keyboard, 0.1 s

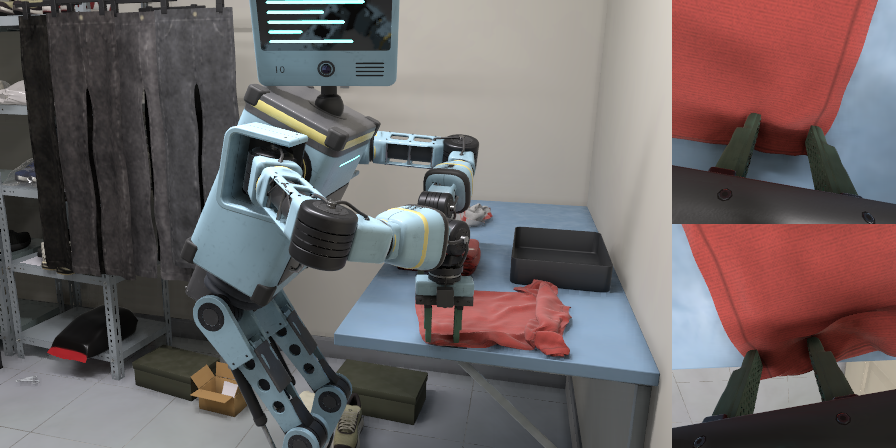R 213 526 1154, 0 100 -1, 99 0 -11, 44. L 233 526 1411, 0 100 -1, -99 1 12, 44. Base. Camera 1361, 0 25 97, 100 0 0

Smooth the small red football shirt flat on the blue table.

L> f1
